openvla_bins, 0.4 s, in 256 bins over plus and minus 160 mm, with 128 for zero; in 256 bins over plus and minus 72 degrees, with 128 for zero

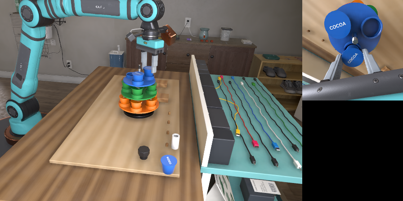R -9 -133 900, -4 89 45, -70 -35 63, 47. Camera 492, 4 -89 -45

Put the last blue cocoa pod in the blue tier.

128 129 129 128 128 128 143
